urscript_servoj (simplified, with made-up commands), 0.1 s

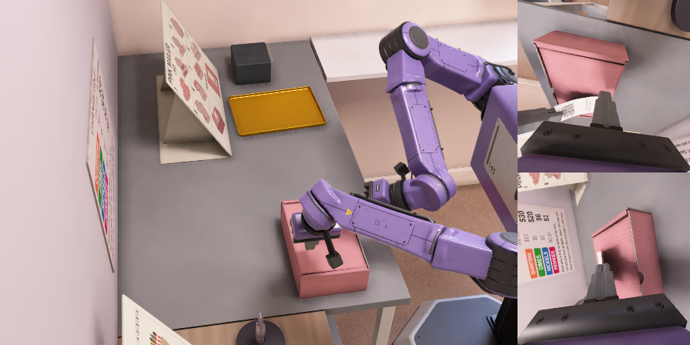R joints 123 3 66 112 -75 -114 63, 489 -4 123, 78 -32 -54, -57 -2 -82, 0. L joints 117 28 63 78 -24 -80 -28, 582 78 124, 1 -38 -93, 100 3 0, 0. Torso joints 625. Camera 805 991 1186, -9 -73 -68, -99 13 0
right: servoj([2.1477, 0.0596, 1.1483, 1.9510, -1.3085, -1.9974, 1.0996])
right: rq_move(254)
left: servoj([2.0391, 0.4932, 1.0934, 1.3618, -0.4243, -1.3938, -0.4862])
left: rq_move(255)
set_torso([0.625])

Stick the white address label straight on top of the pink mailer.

right: servoj([2.1196, 0.0283, 1.1157, 1.9648, -1.3293, -1.9914, 1.1561])
right: rq_move(255)
left: servoj([2.0262, 0.4024, 1.1020, 1.3614, -0.4444, -1.3315, -0.4414])
left: rq_move(254)
